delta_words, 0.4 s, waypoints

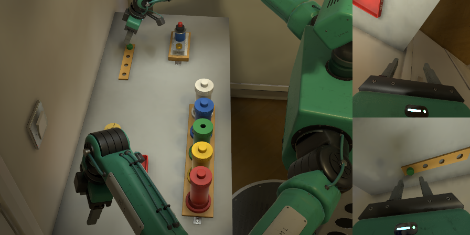R -177 1020 1280, -34 94 7, -19 1 -98, 44. L -200 873 474, -31 94 -11, 34 0 -94, 71. Camera 1085, 1 76 65, 100 -1 0

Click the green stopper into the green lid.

R right 1 down 37 away 1 tipnear 1 L right 0
